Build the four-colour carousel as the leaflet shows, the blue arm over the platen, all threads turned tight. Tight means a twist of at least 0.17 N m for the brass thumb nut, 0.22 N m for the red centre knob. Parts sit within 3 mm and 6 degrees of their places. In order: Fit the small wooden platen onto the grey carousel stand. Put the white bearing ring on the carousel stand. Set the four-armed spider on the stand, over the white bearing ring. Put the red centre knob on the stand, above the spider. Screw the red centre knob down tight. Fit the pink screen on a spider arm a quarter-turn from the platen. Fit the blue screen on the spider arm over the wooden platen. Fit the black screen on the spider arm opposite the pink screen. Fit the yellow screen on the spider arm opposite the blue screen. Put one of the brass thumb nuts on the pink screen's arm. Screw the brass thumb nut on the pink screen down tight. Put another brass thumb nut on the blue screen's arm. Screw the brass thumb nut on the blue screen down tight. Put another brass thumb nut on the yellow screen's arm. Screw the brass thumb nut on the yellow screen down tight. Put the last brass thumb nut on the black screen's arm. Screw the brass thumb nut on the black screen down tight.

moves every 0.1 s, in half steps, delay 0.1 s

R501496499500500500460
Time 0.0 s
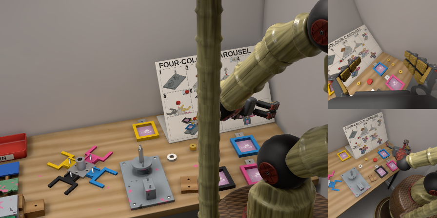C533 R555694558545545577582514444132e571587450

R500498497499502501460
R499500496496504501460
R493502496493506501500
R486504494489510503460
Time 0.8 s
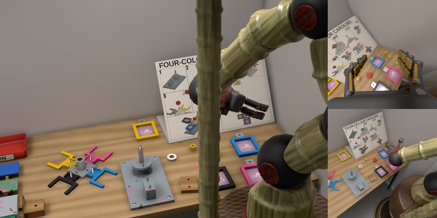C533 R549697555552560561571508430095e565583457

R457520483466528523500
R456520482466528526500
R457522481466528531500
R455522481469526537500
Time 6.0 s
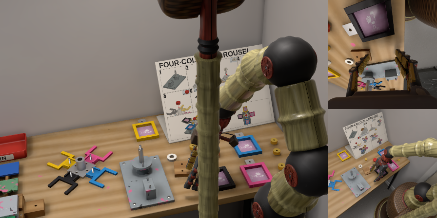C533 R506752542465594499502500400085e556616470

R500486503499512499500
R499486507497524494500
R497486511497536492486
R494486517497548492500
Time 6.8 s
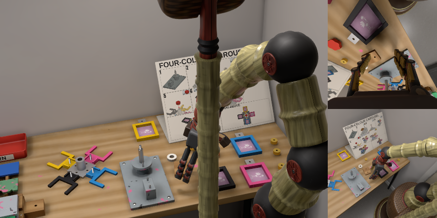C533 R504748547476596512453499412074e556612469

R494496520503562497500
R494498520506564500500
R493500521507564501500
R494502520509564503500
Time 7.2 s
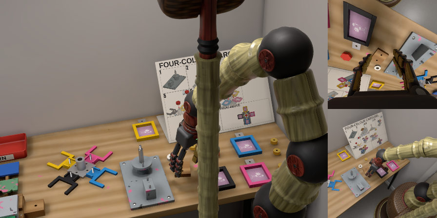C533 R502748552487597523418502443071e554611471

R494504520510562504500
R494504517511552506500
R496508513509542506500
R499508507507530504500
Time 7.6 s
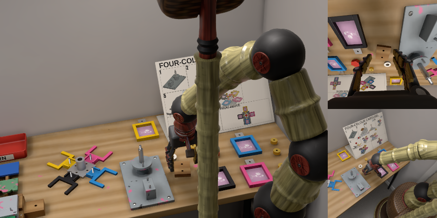C533 R500750557497594533401503484071e551614473

R501508504506518503500
R501504499
hold
R501496499
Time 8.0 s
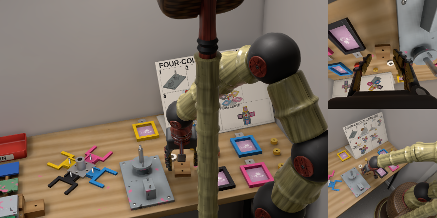C533 R500752558501593536400501500071e549616475

hold
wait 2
R501502501
R501508504499500501500
R501514507
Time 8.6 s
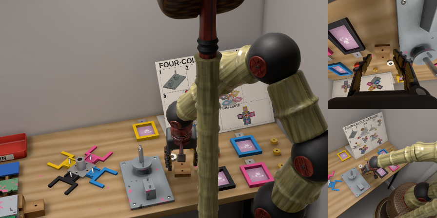C533 R500752558501593536400501500071e549616475

R500518508500502503500
R500518503
R501512499
hold
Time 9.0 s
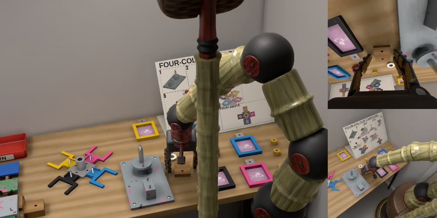C533 R499757560500593536400500501071e547617478

R501498499
hold
R501498499500500500473
hold
hold
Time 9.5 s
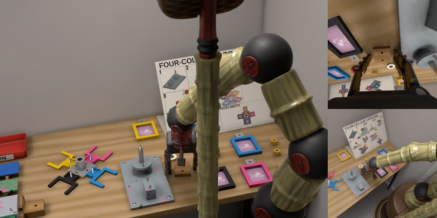C533 R499758560500593536400500501071e546618479

hold
hold
hold
hold
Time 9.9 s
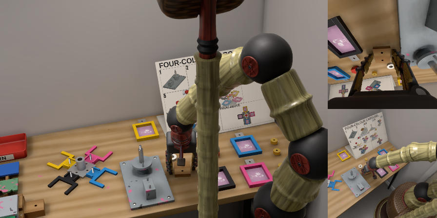C533 R499758560500593536400500501059e546618479

hold
hold
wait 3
R503488497
R501476496500498500500
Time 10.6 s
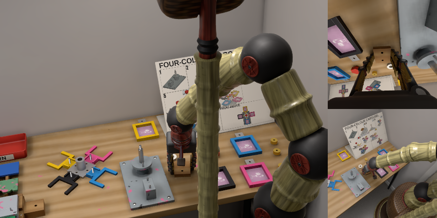C533 R499758560500593536400500501053e546618479

R493460487
R484448476500496500500
R470438462500492500500
R457436449499488501500
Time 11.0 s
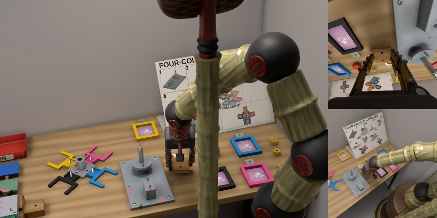C533 R497750557499593536400500499053e550615474

R447442437497488500500
R441452431497486500500
R439466428499484501500
R440478427499484501500
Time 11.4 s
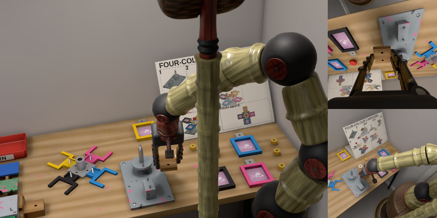C533 R486738545496593536401500489053e556612467

R449494435499486501500
R459506451499490501500
R474514469497494500500
R489516483
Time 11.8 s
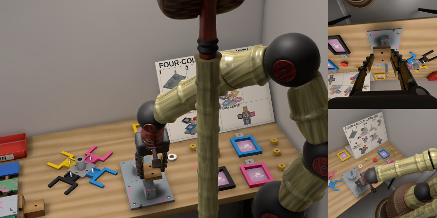C533 R475736531493593536402500480053e556612466

R499508493499498501500
R503500497
hold
hold
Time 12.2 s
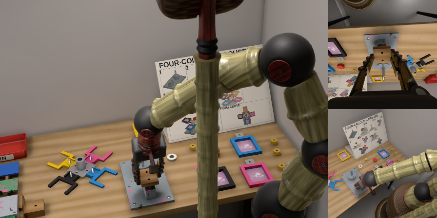C533 R473739529492594534402499478053e554613467

R501498499
R501502499501500499500
R503506500
R503508500
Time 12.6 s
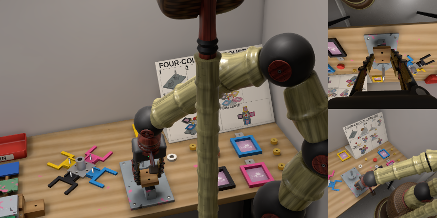C533 R473739530492594535402500478053e554613467

R503506497501500501500
R503506497
R503506497
R501506499
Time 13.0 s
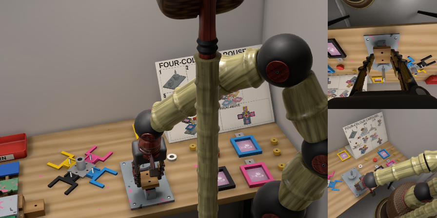C533 R473741530492593535402500478053e553613467

R501506499
R501506499
R503506497
R503506497
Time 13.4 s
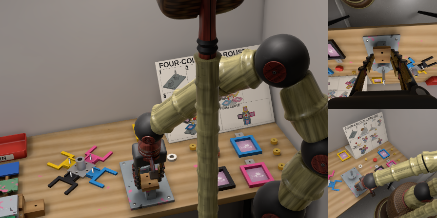C533 R473744530492593535402500478053e552614468

R501504499
R501504499
hold
hold
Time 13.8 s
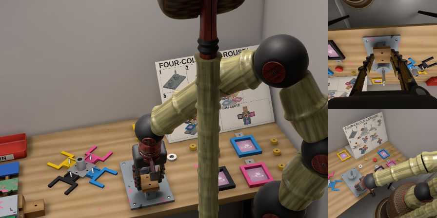C533 R473744530492593535402500478053e551614468

R501502499500500500510
R501500499
hold
hold
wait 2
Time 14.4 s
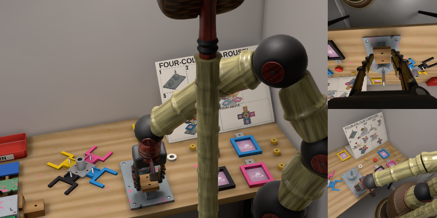C533 R473745530492593535402500478061e551614468

hold
hold
R503486500
R504472501499498499500
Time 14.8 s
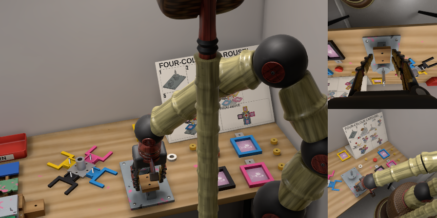C533 R473745530492593535402500478063e551614468

R507454510497492497500
R511444523496484496488
R517448542493470499500
R524458558492458500500
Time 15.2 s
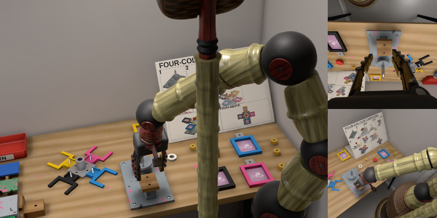C533 R474735533491594532405501469063e555612466

R527476569497450500500
R527494578507446499500
R530514580511444491500
R533526583511444483500
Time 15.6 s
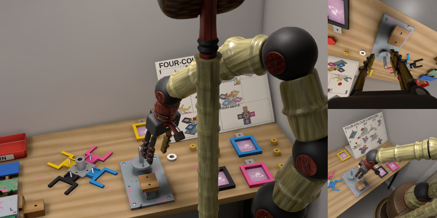C533 R480732550480595525423501436051e555610467

R533538580507446476500
R532544576497448472500
R529546568487450470500
R527548561477454472500
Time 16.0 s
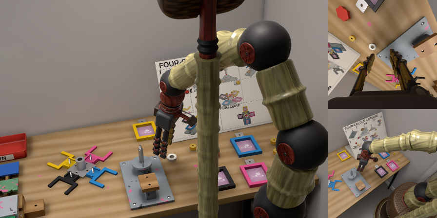C533 R486741567488598517456510411051e546612482

R523550548477462478500
R519548538483470486500
R513536521491482494500
R507524507499492499500
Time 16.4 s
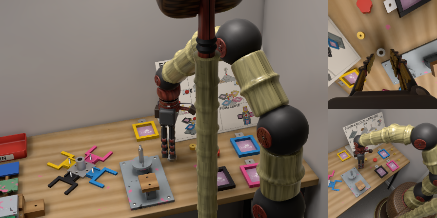C533 R491752578499600499482499402051e535619503

R504510499501496499500
hold
hold
hold
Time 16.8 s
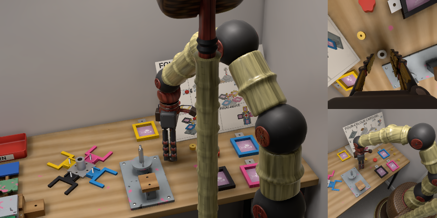C533 R491754578500600499485499401051e533621506

hold
R501500499
R501504499
R501512499
R501516499500502500500
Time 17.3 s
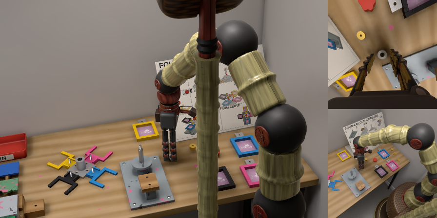C533 R491756578500600499485499401051e533621507

R503514497
R504508499
hold
R501498499
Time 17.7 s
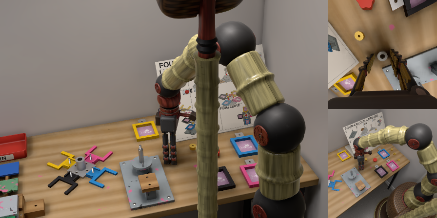C533 R491759578500600499484499401051e532623508

R501496499500500500477
hold
hold
hold
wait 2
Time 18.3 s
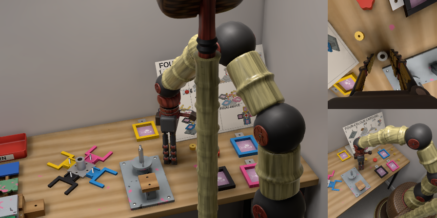C533 R491759578500600499484499401047e532623509

hold
hold
hold
R501496499500500500495
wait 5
R503488497
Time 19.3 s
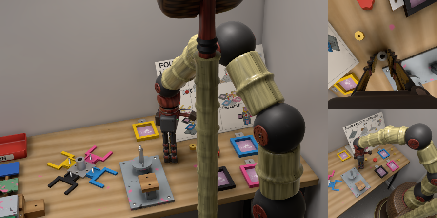C533 R491759578500600499484499401032e532623509

R501476496
R499458496501502501500
R497440494501504501500
R489420489501510501500
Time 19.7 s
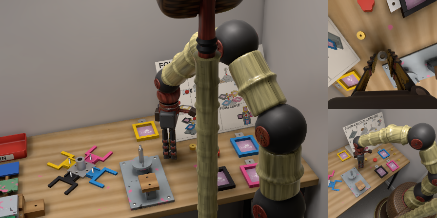C533 R491753578500600500483500402032e533621506

R480412483503516503500
R472414478507522504500
R466422475509526508500
R462436471506530508500
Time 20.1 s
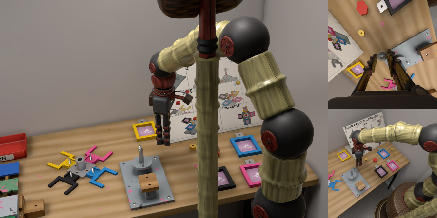C533 R485735574497600504469503405032e537615496

R460450469501532507500
R457464469499534504500
R457474469494534503500
R462484468490532499500
